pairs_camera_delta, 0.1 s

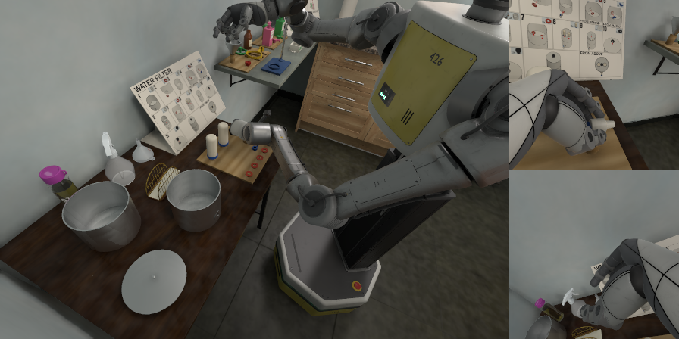R -93 -395 682, -57 81 -14, -77 -46 45, 19, tips 15 26 134, 17 75 136, 7 47 81, -11 43 71. L -33 -172 1014, 24 3 97, 90 38 -23, 14, tips 16 -34 134, 26 -65 136, 7 -64 135, -11 -46 60. Base. Camera 710, 9 -67 -73

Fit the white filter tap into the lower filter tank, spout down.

R: position x=+0 y=+0 z=+0 rotation rx=+0.1 ry=+0.0 rz=+0.0 grip=+1 thumb thumb_x=+0 thumb_y=-1 thumb_z=+1 index index_x=+0 index_y=+0 index_z=+0 middle middle_x=+0 middle_y=+0 middle_z=-1 ring ring_x=+0 ring_y=+0 ring_z=+0 | L: position x=+2 y=-14 z=-16 rotation rx=-0.1 ry=+0.0 rz=+0.0 grip=-14 thumb thumb_x=+2 thumb_y=-28 thumb_z=-11 index index_x=-3 index_y=+16 index_z=-6 middle middle_x=-1 middle_y=+12 middle_z=-6 ring ring_x=+0 ring_y=+0 ring_z=+0 | base forward=+0 left=+0 turn_left=+0.0
